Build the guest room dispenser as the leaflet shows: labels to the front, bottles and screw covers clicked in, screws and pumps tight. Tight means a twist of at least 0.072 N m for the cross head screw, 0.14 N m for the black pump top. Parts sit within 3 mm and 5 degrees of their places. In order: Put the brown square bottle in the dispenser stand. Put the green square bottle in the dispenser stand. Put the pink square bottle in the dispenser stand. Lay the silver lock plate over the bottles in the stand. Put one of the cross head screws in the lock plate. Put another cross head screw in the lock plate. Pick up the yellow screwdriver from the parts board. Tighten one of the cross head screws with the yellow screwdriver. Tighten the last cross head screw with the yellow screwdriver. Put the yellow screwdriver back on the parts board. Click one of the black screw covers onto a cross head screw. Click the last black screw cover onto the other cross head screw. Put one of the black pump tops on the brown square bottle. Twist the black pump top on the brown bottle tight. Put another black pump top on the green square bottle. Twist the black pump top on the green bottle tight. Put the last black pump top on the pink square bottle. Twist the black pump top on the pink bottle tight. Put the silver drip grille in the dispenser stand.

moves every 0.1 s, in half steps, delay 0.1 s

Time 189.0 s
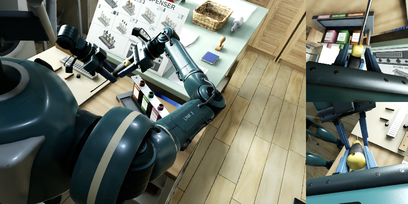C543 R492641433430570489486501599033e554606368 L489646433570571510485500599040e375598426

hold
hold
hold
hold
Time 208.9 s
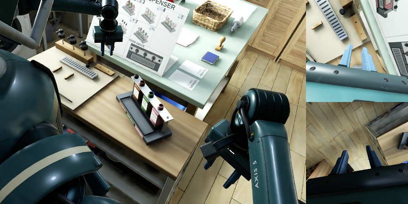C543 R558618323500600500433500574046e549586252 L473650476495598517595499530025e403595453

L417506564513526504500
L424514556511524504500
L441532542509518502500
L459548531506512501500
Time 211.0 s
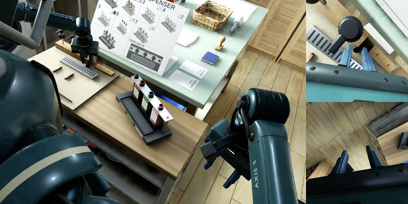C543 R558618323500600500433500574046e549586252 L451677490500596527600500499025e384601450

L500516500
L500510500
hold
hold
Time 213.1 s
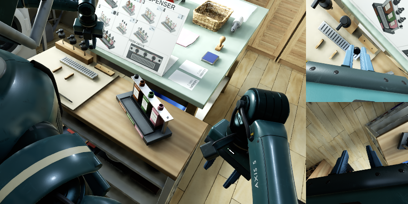C543 R558618323500600500433500574046e549586252 L459650482500596528600500501017e384594451

L582492412498492500500
L586496409498492500500
L586496409500492500500
L588496409500494500500
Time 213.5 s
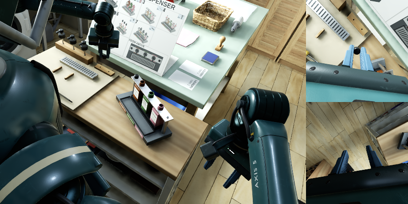C543 R558618323500600500433500574046e549586252 L476648464498596528600500506017e400594453

L588496409500494500500
L586496409498492500500e609498482
L586494409498492500500e609496474
L586494411500492498500e607494466
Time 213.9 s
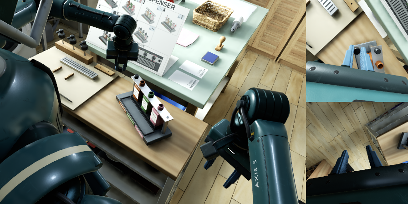C543 R558618323500600500433500574046e549586252 L494647445496596527599501512017e421594452

L586496409500492498500
L588494409500494498500
L586496409500494500500
L586496409500492500500
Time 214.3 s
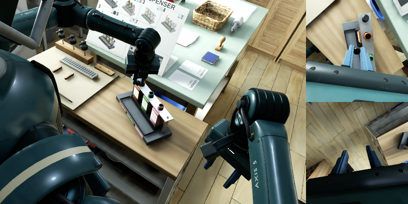C543 R558618323500600500433500574046e549586252 L513646426495596527599500517017e443594443

L586496409500492498500
L586496409500494498500
L581498414500494500500e577490407
L569502429500494500500
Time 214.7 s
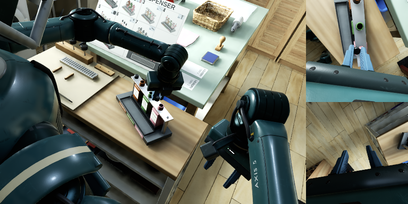C543 R558618323500600500433500574046e549586252 L530645408493596527598501522017e463594427

L554506446500496498500
L534510469
L517508484
L505506495
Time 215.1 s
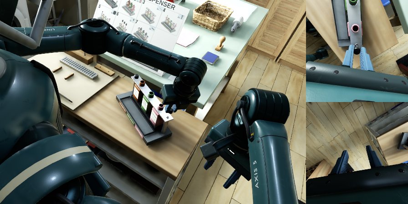C543 R558618323500600500433500574046e549586252 L540646398493596526597500525017e474593411

hold
L500500500500498500500
hold
hold
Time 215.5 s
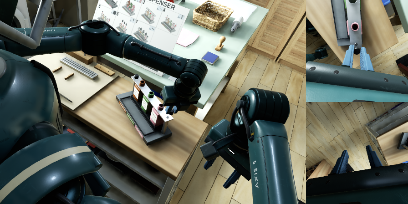C543 R558618323500600500433500574046e549586252 L541647397493596526597500525017e474594410

L499506504
L497514507
L496522509
L496526511
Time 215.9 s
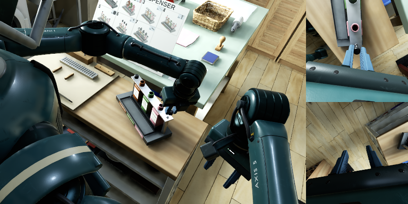C543 R558618323500600500433500574046e549586252 L540648398493596526597500525017e474594411

L498524509
L497522507
L498516502
L500512500
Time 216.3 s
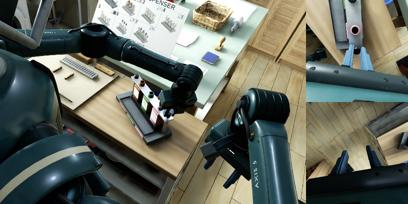C543 R558618323500600500433500574046e549586252 L540653400493596526597500526017e473597412

L502510500
L500512500
L500514500
L500520500
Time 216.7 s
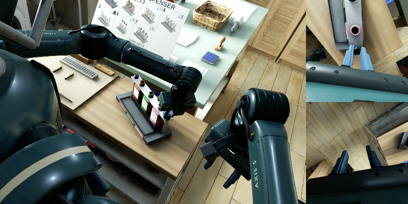C543 R558618323500600500433500574046e549586252 L540655400493596527597500526017e473598412

L500522502
hold
hold
L500504498
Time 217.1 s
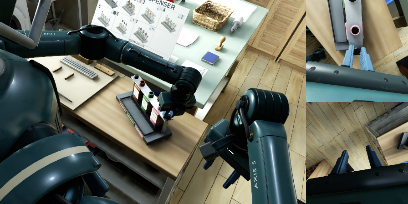C543 R558618323500600500433500574046e549586252 L540655400493596527597500526017e473598412

L501490496
L501488496
hold
L500498500
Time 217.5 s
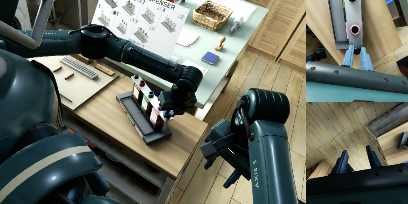C543 R558618323500600500433500574046e549586252 L540654399493596526597500525017e473598412

L500502502
hold
hold
hold
L500492500
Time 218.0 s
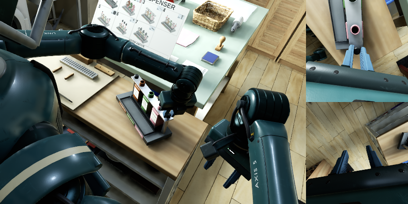C543 R558618323500600500433500574046e549586252 L540654399493596526597500525017e473598412

L500480500
L500468500
L500464500
L500474500
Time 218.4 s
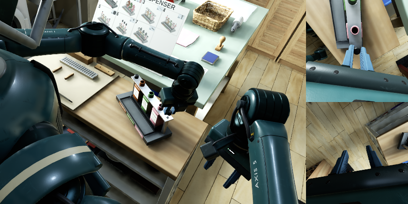C543 R558618323500600500433500574046e549586252 L540649399493596526597500526017e473596412

L498488500
L500496500
hold
hold
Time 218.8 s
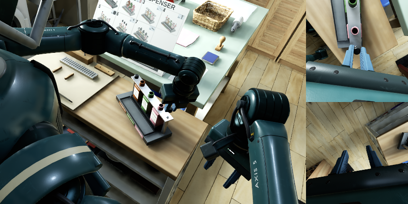C543 R558618323500600500433500574046e549586252 L540647399493596526597500526017e473594412

hold
L500508500502500500500
L500514502504500501500
L498522500507500503500
L498526500509500502500
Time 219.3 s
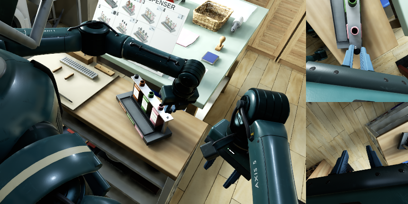C543 R558618323500600500433500574046e549586252 L540648400492596528597500526017e474595412

L500528502
L500524502504500501500e503504493
L500516500
L502510498
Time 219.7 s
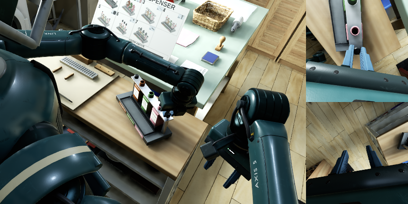C543 R558618323500600500433500574046e549586252 L539654400491594532597500525017e474597410

L502510500
L500512500
L500514500
L500522502
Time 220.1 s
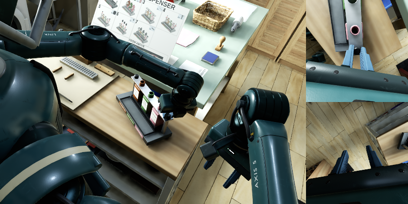C543 R558618323500600500433500574046e549586252 L540655400492594533597500526017e475598409

L500524502
hold
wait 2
L500506500
L500492498
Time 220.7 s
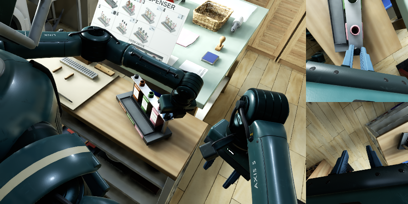C543 R558618323500600500433500574046e549586252 L540656400491594533597500526017e475598409

L502490498
hold
L500498498
L500504500
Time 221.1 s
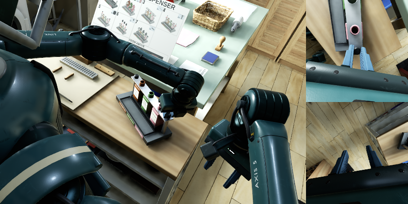C543 R558618323500600500433500574046e549586252 L540654399491594532597500525017e475597409

hold
hold
hold
L500494500
L500488500
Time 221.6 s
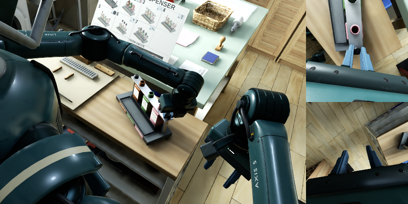C543 R558618323500600500433500574046e549586252 L540655399491594532597500525017e475598409

L500476502
L498470502
L498468500
L500472500
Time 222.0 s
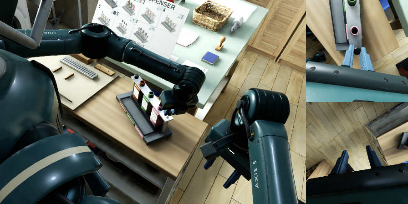C543 R558618323500600500433500574046e549586252 L540650400491594532597500525017e475595410

L500482500
L500494500
hold
hold
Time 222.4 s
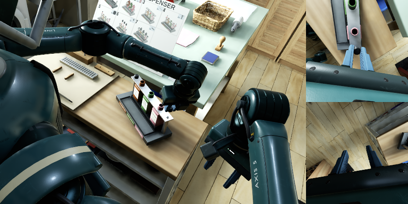C543 R558618323500600500433500574046e549586252 L540646400491594532597500525017e475594410

hold
L500508500502500500500
L500516500504500501500
L500524498506500501500
L500528500506500501500
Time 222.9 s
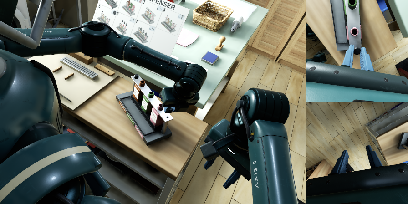C543 R558618323500600500433500574046e549586252 L540649400491593535597500525017e475595409

L500528500504500501500
L502524500504500501500
L502518498
L502512498
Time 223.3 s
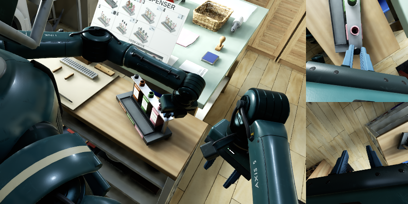C543 R558618323500600500433500574046e549586252 L540654399490592538597500525017e476597407

L500510500
L500512502
L500520502
L499528504
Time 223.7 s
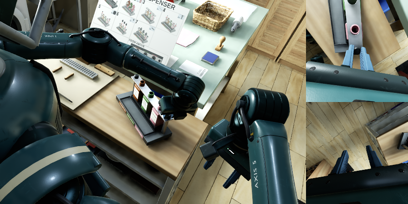C543 R558618323500600500433500574046e549586252 L540655399491592538597499525017e476598407

L499530504
hold
L501526504
hold
hold
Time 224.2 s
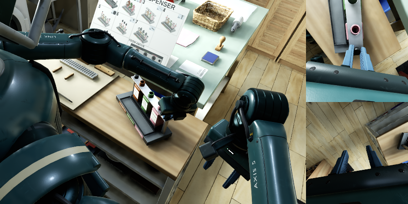C543 R557618323500600500433500574046e549586252 L540655399490592538597500526017e476599407

L502508502
L502492498e500490502
L502490498e500488502
Le502492500
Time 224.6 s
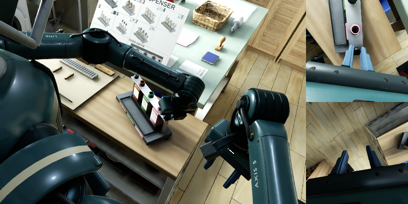C543 R558618323500600500433500574046e549586252 L540655399490592538597500525017e476598407

L500500500
L500502502
hold
L500502500
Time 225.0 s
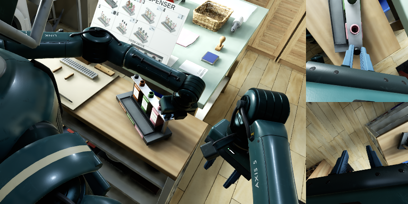C543 R558618323500600500433500574046e549586252 L540655399490592538597500525017e476597407

hold
hold
L500494500
L500486500
L500476500
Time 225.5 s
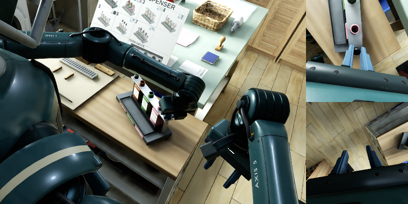C543 R558618323500600500433500574046e549586252 L540654399490592538597500525017e476597407

L498470500
L498468500
L500472502
L500482502
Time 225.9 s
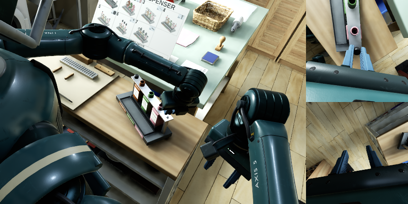C543 R558618323500600500433500574046e549586252 L540649399490592538597500525017e476594408

hold
hold
hold
L502502498494500499500
L501502494487500496500
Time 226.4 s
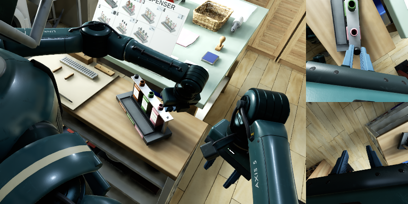C543 R558618323500600500433500574046e549586252 L540646399490592537597500525017e476593408

L503504493478500494500
L502506491472500493500
L503504493474500493500
L501502494481500496500
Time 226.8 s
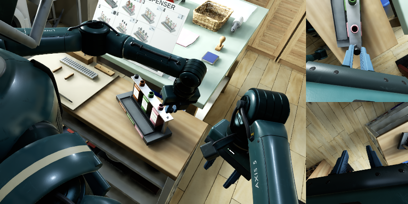C543 R558618323500600500433500574046e549586252 L540647398494597524597500526017e474595412

L500502498489500498500
L500502500
hold
hold
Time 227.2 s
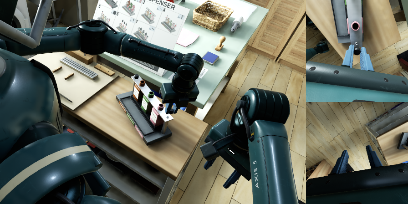C543 R558618323500600500433500574046e549586252 L540648398496599515597500526017e472596414

L500506500
L498512502
L497520505
L496524509e497506507
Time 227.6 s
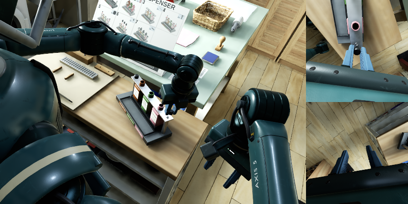C543 R558618323500600500433500574046e549586252 L540649398496599516597500526017e472597414

L498526509
L499522506
L498518502
L500514500
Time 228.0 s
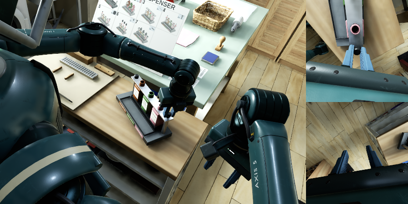C543 R558618323500600500433500574046e549586252 L540654399496599516597500526017e471599415

L500510500
L502506500
L502504498
hold
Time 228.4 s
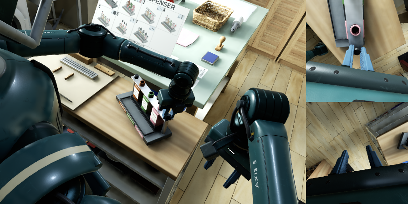C543 R558618323500600500433500574046e549586252 L540656399495599516597500526017e471600415

hold
L500502498500502500511
L500500498
hold
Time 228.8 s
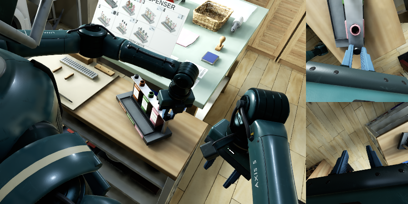C543 R558618323500600500433500574046e549586252 L540656399496599516597500525028e471600415

hold
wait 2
L500500500498498498500
L502500500493498497500
L502498500489500496500
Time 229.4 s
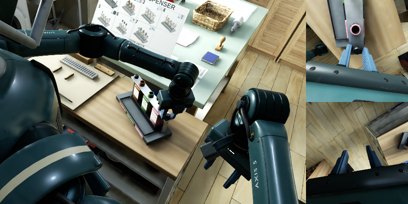C543 R558618323500600500433500574046e549586252 L540656399496599515597500525028e471600416

L500498500487500496500
L500498500485500497500
L500498500485498495500
L502498498487500496500
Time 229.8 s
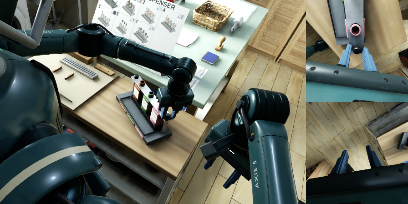C543 R558618323500600500433500574046e549586252 L540656399498600507597500526028e469601418

L500500498491500498500
hold
L500500500
hold
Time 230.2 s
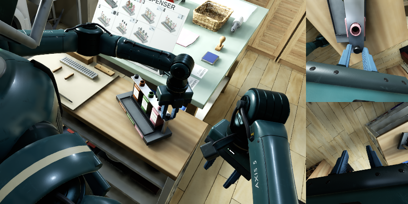C543 R558618323500600500433500574046e549586252 L540656399500600500597500526028e468602420

L500500500500500500472
hold
hold
hold
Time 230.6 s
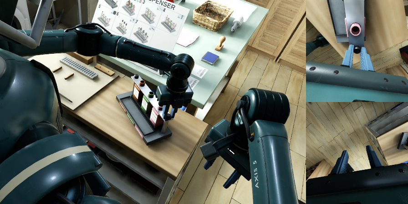C543 R558618323500600500433500574046e549586252 L540656399500600500597500526017e468602420

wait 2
L500504500
L500508500
L500514500
L500518500
L500520500
hold
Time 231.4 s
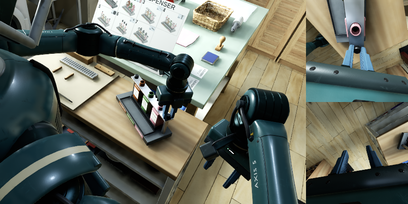C543 R558618323500600500433500574046e549586252 L540656399501600500597499526017e468602420

L500522500
hold
hold
L500504500
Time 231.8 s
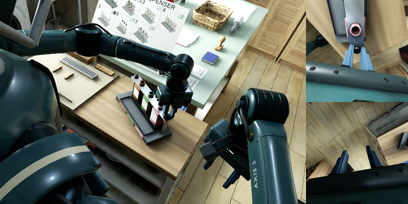C543 R558618323500600500433500574046e549586252 L540656399501600500596499526017e468603420

L500492500
L500490500
hold
L500498500
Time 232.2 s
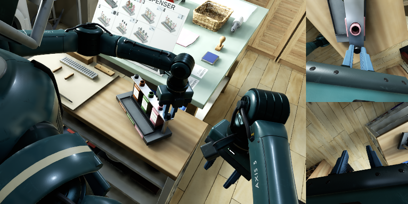C543 R558618323500600500433500574046e549586252 L540655399500600500597500526017e468602420

L500502500
L500504500
L500502500
hold
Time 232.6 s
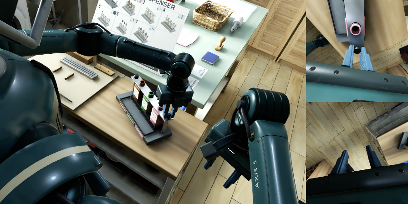C543 R558618323500600500433500574046e549586252 L540655399500600500597500526017e468602420

hold
L500490500
L500480500
L500470500
L500466500
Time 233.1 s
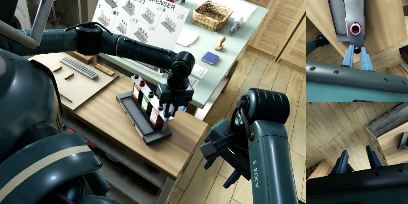C543 R558618323500600500433500574046e549586252 L540653399501600500597500526017e468601420

L500474500
L500486498
L500496500
hold
